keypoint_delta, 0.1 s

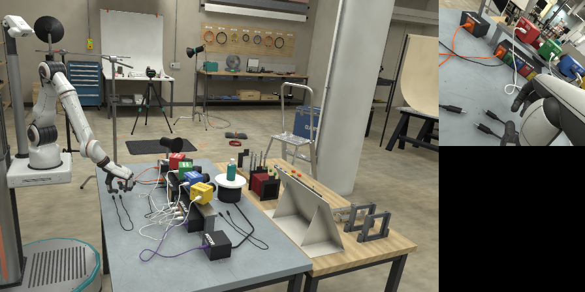R -443 790 1520, 0 100 0, 92 0 38, 10, tips 24 44 155, 25 89 156, 9 62 105, -14 58 93, -30 56 84. Base. Camera 836, 2 31 95, 100 -8 0

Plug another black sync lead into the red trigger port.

R500507507498500501490502497t500500499i500500500m500500500r500500500l500501499 B500500500
